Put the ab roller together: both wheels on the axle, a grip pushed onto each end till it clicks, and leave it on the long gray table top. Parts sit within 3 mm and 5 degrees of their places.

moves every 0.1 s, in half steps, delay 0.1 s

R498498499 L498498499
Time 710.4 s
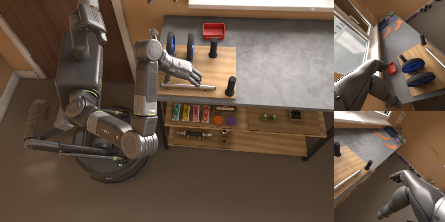C561 R499721406500600500600500504096t515488623i521606624m504606625r487607622l472604602e461719343 L480719516500600500400500496096t515512623i521394624m504394625r487393622l472396602e395690562

B500497504
B499488514
B499475527
B498463540
B498453551
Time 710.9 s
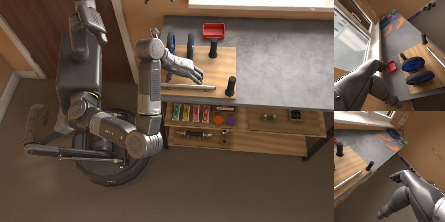C561 R501721406500600500599500511096t515488623i521606624m504606625r487607622l472604602e468720340 L475719514500600500401500489096t515512623i521394624m504394625r487393622l472396602e387689554

B499444561
B500439567
B499435572
B499435573
B500438569
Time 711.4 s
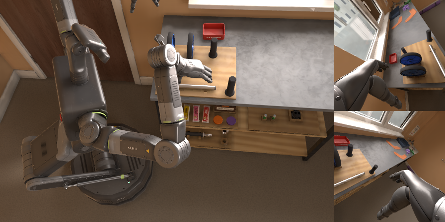C561 R510721406500600500593500536096t515488623i521606624m504606625r487607622l472604602e494720334 L457719503500600500406500465096t515512623i521394624m504394625r487393622l472396602e362690521

B500441565
B499447558
B498457548
B498467537
B499478525
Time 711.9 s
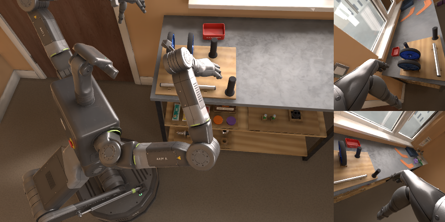C561 R517721407500600500584500554096t515488623i521606624m504606625r487607622l472604602e516719335 L446718492500600500416500446096t515512623i521394624m504394625r487393622l472396602e349690490

B500490511
B501494506
B503489511
B506480521
B508470530
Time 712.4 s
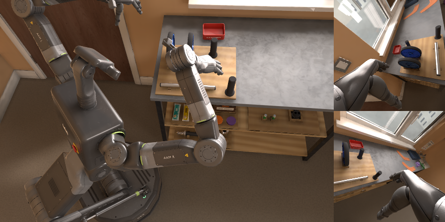C561 R519721410500600499581500558096t515488623i521606624m504606625r487607622l472604602e523719336 L443719491500600500418500442096t515512623i521394624m504394625r487393622l472396602e348690483

B511461539
B513454547
B516448553
B518443558
B520438564
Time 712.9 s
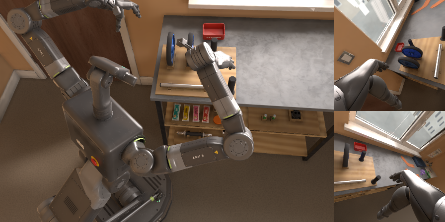C561 R532721416500600500569500572096t515488623i521606624m504606625r487607622l472604602e549720344 L444719482500600500430500428096t515512623i521394624m504394625r487393622l472396602e351690457

B520437565
B520435567
B521435568
B521434569
B520436566
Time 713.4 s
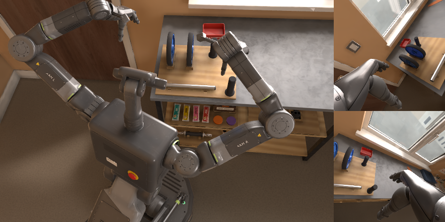C561 R549721428500600500549500587096t515488623i521606624m504606625r487607622l472604602e582719363 L446719470500600500450500413096t515512623i521394624m504394625r487393622l472396602e362690423

B519439563
B518444558
B515450552
B513457544
B510464537
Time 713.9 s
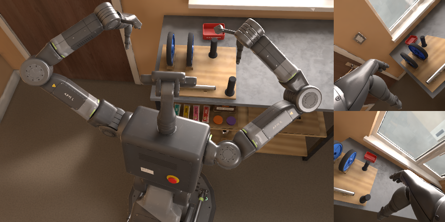C561 R560721442500600500530500595096t515488623i521606624m504606625r487607622l472604602e605719385 L450719462499600500469500405096t515512623i521394624m504394625r487393622l472396602e377690398

B508472529
B505481519
B503491509
hold
hold
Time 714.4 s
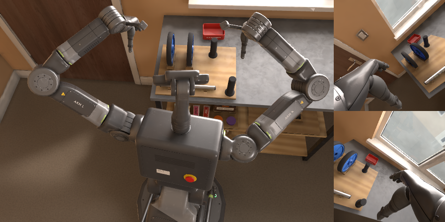C561 R562721446500600500524500597096t515488623i521606624m504606625r487607622l472604602e611719393 L452719459500600500475500403096t515512623i521394624m504394625r487393622l472396602e383690391

hold
hold
hold
hold
hold
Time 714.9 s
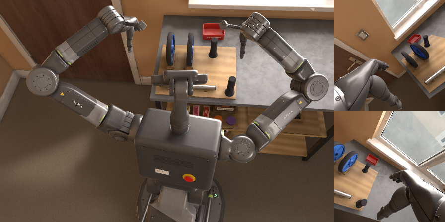C561 R561721446500600500524500597096t515488623i521606624m504606625r487607622l472604602e611719392 L451719459500600500475500403096t515512623i521394624m504394625r487393622l472396602e383690391

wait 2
L496500498500500498500
L492504498498500496500
L484508499498500494500
L478512499498498492500e480520495
L474516501496498490500e474528493
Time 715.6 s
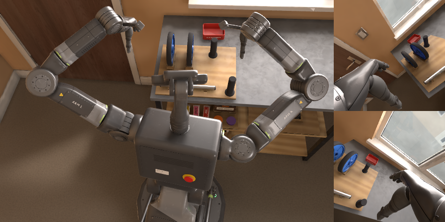C561 R562721446500600500524500597096t515488623i521606624m504606625r487607622l472604602e611719392 L449720460503600499475500403096t515512623i521394624m504394625r487393622l472396602e380693391

L470522499494500488500e470536493
L470530499495500484500e466548495
L470536499493500482500e462556497
L472540499493502480500e460564499
L478546497491504478500e460572501
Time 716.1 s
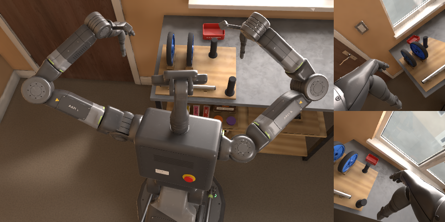C561 R561721446500600500524500597096t515488623i521606624m504606625r487607622l472604602e611719392 L442727460516599494476498403096t515512623i521394624m504394625r487393622l472396602e371706390

L486554494491508474500e462582503
L496560492489510472500e466592509
L508562490489512472500e472596513
L522564489489516470500e479604521
L539564483489520468500e487608526
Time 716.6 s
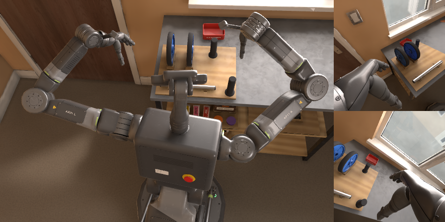C561 R561721446500600500524500597096t515488623i521606624m504606625r487607622l472604602e611720392 L442742458537591483467496406096t515512623i521394624m504394625r487393622l472396602e363729392

L553562480489522468500e495614532
L567554476489524468500
L577548473487524472500
L585538471485522475500e512394502
L587530475482518485500
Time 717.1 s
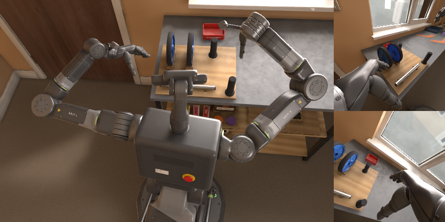C561 R561721446500600500524500597096t515488623i521606624m504606625r487607622l472604602e611720392 L457756452555576465448497414096t515512623i521394624m504394625r487393622l472396602e363733395

L587524481482514493500
L578518489484508505500e554412562
L570508492488504514500
L566504490489502518500e558436556
L566500488493500522500e562442554
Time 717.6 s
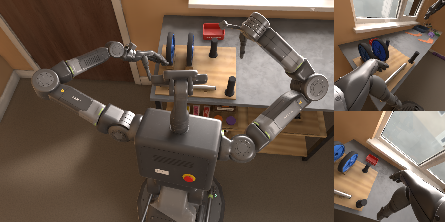C561 R561721446500600500524500597096t515488623i521606624m504606625r487607622l472604602e611719392 L476760448550571450441485421096t515512623i521394624m504394625r487393622l472396602e376711409

L564500488497498524500
L562498492501496526500e573438541
L558496492505494528500
L552496492509492530500e577442525
L546494494515490531500
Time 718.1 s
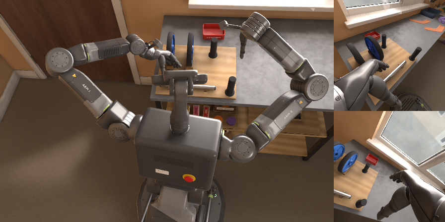C561 R562721446500600500524500597096t515488623i521606624m504606625r487607622l472604602e611719392 L490761446534580450448472419096t515512623i521394624m504394625r487393622l472396602e394695417

L540494497517488531500e576448511
L534492501519486529500
L528490503521486527500e566460500
L524486505523484525500e547486516
L520486507525484523500e527520541
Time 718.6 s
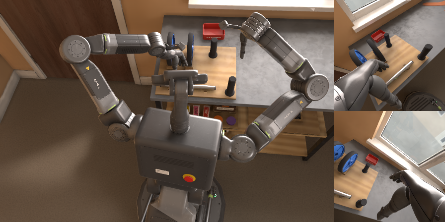C561 R562721446500600500524500597096t515488623i521606624m504606625r487607622l472604602e611719392 L499760447517593467464475410096t515512623i521394624m504394625r487393622l472396602e411684418

L514486510525484519500e520538555
L510486510523484517500e518548561
L506484510522484515500
L504484508520486513500
L502486508518488509500e525614589
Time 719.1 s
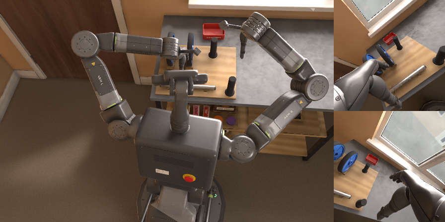C561 R562721446500600500524500597096t515488623i521606624m504606625r487607622l472604602e611719392 L502757451505599488480489403096t515512623i521394624m504394625r487393622l472396602e416697434

L502488506516492509500e546678610
L500492506512494506500e507546528
L500492504510494506500e535564537
L502490498508494506500e535552531
Le537572541
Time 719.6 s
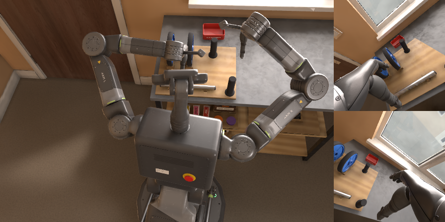C561 R562721446500600500524500597096t515488623i521606624m504606625r487607622l472604602e611719392 L501754453503600498485499401096t515512623i521394624m504394625r487393622l472396602e418708442

Le539572543
Le539572543
Le537572541
Le537570541
Le537570541
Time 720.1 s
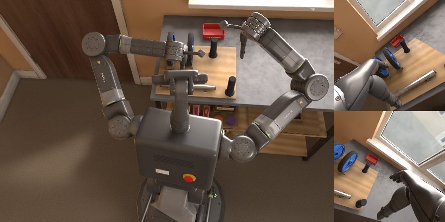C561 R562721446500600500524500597096t515488623i521606624m504606625r487607622l472604602e611719392 L501755453503600498485498401096t515512623i521394624m504394625r487393622l472396602e418708442

Le537572541
hold
Re500502502
L498498498500500500500
hold
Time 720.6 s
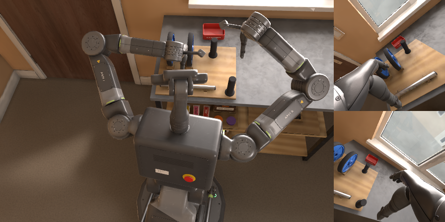C561 R562721446500600500524500597096t515488623i521606624m504606625r487607622l472604602e611719392 L501754453503600499485500401096t515512623i521394624m504394625r487393622l472396602e418708442

L492498504500500502500
L482490507504500504500
L470486509506498506500e479484483
Re500496498 L458482513506498508500e471478475
L445480518506496512500e463474469
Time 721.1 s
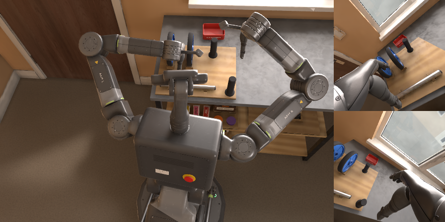C561 R562721446500600500524500597096t515488623i521606624m504606625r487607622l472604602e611720393 L496753455499600501486501401096t515512623i521394624m504394625r487393622l472396602e414706439

L431474522508496514500e455470460
L421470521507494516500e450470454
L411468519508494514500e442474448
L401466517506492514500e434478440
L396466510504494514500e432482434
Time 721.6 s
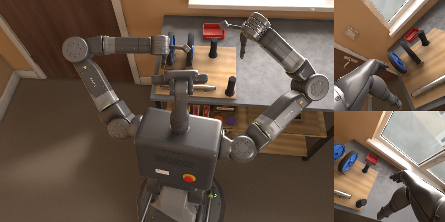C561 R562721446500600500524500597096t515488623i521606624m504606625r487607622l472604602e611719392 L475746461486599507490506401096t515512623i521394624m504394625r487393622l472396602e400699427

L394468502500494514500e432490430
L392468496500494510500e431498426
L394474490498496506500e429510424
L397480482496498504500e429520424
L405490477492502502500e435530426
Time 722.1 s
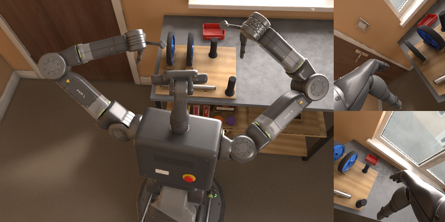C561 R561721446500600500524500597096t515488623i521606624m504606625r487607622l472604602e611719392 L449740460479598505494504400096t515512623i521394624m504394625r487393622l472396602e382700408

L417496473490506498500e438542432
L431504472490512494500e444554440
L443510470490516492500e448562450
L457514469492518492500e455566460
L471518471492522490500e465568471
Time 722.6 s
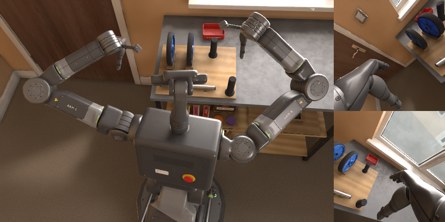C561 R561721446500600500524500597096t515488623i521606624m504606625r487607622l472604602e611719392 L432741454485599499484497401096t515512623i521394624m504394625r487393622l472396602e368714394

L485522473494526490500e471570479
L497520478494528488500e478566489
L507516478496530488500e484564497
L513516480498530490500e490560506
L519514483500530492500e496552512
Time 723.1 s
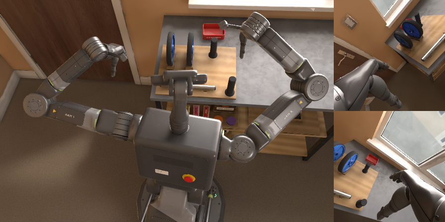C561 R561721446500600500524500597096t515488623i521606624m504606625r487607622l472604602e611719392 L431747448494600498460496409096t515512623i521394624m504394625r487393622l472396602e362731392

L521510485500526492500e500540512
L520508487500524494500
L518504489502522494500
L516502491502518496500
L512500492502512498500
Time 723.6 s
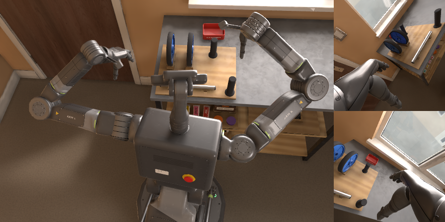C561 R561721446500600500524500597096t515488623i521606624m504606625r487607622l472604602e611719392 L436749446500600500442499419096t515512623i521394624m504394625r487393622l472396602e362741395

L508500494500506500500
hold
hold
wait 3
L502496496
L502494496
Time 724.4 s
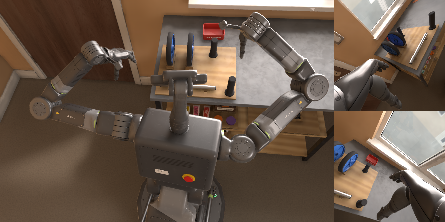C561 R561721446500600500524500597096t515488623i521606624m504606625r487607622l472604602e611719392 L437749445500600499440499420096t515512623i521394624m504394625r487393622l472396602e362740395

hold
hold
hold
R500510496500494500500t500504501i500495501m500495500r500495500l500497502e508500488 L502514502t500495501i500505501m500505500r500505500l500503502e505546528
R498526494500488500500t500510501i500490501m500489500r500489500l500492504e519502475 L504534506t500490501i500510501m500511500r500511500l500508504e514584547
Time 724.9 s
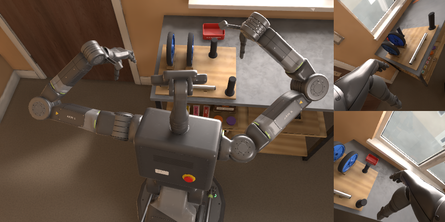C561 R561721446500600500524500597096t515488623i521605624m504606625r487607622l472604602e612719391 L437749445500600499440499420096t515512623i521394624m504394625r487393622l472396602e362742396

R494550492500478500500t500510501i500488501m500488500r500488500l500491504e531512461 L508562514t500489501i500512501m500512500r500512500l500509504e526614553
R492570490500468500500t500512500i500488500m500488500r500488500l501492504e535530461 L509582518t500488500i500512500m500512500r500512500l501508504e527610531
R492584488500462500500t500512500i500489500m500488500r500488500l501494503e537550465 L529584517500496500500t500488500i500511500m500512500r500512500l501506503
R492584488502462502500t500512500i500489500m500488500r500488500l500491503e533558469 L550568514502490500500t500488500i500511500m500512500r500512500l500509503
R492572488502466502500t500504500i500499500m500499500r500494500l500492502 L562544508502486500500t500487500i500511500m500512500r500512500l500511502e519502537
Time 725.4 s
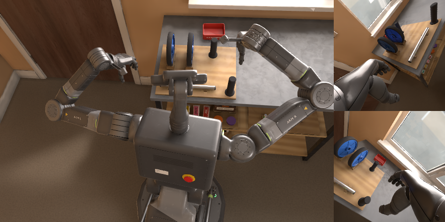C561 R559737445501600500500500600066t515506624i521587626m504587625r488587622l473593608e619727383 L441766449500600499441499419066t515494624i521413626m504413625r488412622l473407608e367761404

R494560490500472502500t501516499i500493500m500497500r500495500l500493500 L564522502502486500500t500497500i500501500m500501500r500505500l500508500e544524570
R494552492500476500500t500503500i500497500m500496500l500501499 L566510500502486500500t501486498i500506499m500503499r500505500l500505499
R494556494500476500500t500504500i500498500m500498500r500498500l500500498 L574510503500484500500t500499500i500504500m500504500r500503500l499496498e573526595
R492566492500474500500t499497500i500499500m500497500l500500499 L594512501500480500500t500497500m500505500r500504500l499500499e588506607
R494572492500476500500 L612512500500478500500t499501501i500502501m500504501l500503500e602486614
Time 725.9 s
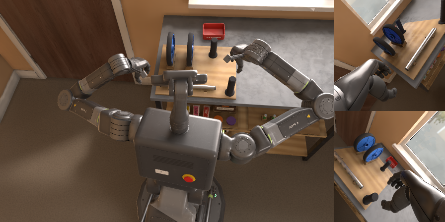C561 R558752443500600500476500597051t515515624i521581626m504582625r488581622l473584609e624737378 L458772451500600499452500412044t516481624i521423625m504422625r488423622l472417610e382766425

R496566492500482500500i500499500 L620514500502476500500t500488498i500506499m500502499e614470610
R498546496t500499500 L620514502502474500500t500499500i500501500m500501500l500501500e619458596
R498524496 L618516500500474500500l500501500e621448582
R500508498 L614516500500474500500e620442566
R498502498 L612518500500476500500e618436552
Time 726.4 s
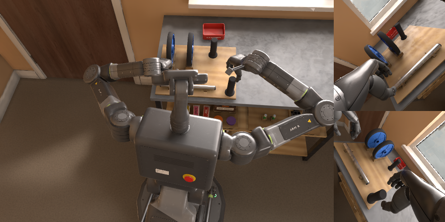C561 R557765442501600500467500594051t515514624i521580626m504580625r488581622l473583609e625742375 L487776451500600500472500404040t515480624i521425626m504424625r488424622l472421609e412755448

L598522501502478500500e603438536
R498498498 L574530501502484498500e575450521
L546534500500488498500e544466510
L520530501500494498500e518480503
L504520500e504490500
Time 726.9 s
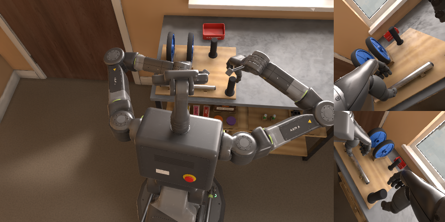C561 R557765442500600500467500594051t515514624i521580626m504580625r488581622l473583609e625742375 L507784452500600500487500401041t515481624i521425626m504424625r488424622l472422610e429744453

hold
hold
hold
hold
hold
hold
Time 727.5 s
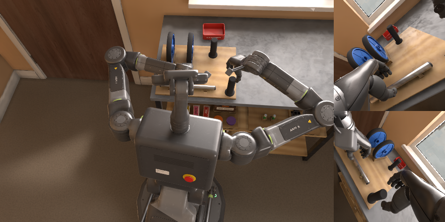C561 R557765442500600500467500594051t515514624i521580626m504580625r488581622l473583609e625742375 L507786452500600500487500401041t515481624i521425626m504424625r488424622l472422610e429744453

R498496498
R496496498 L496498500
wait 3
R498498498500504500500 L498502498e498494500
R496498498500510500500 L496506498e496490498
R496502500500518500500 L494512498e494488498
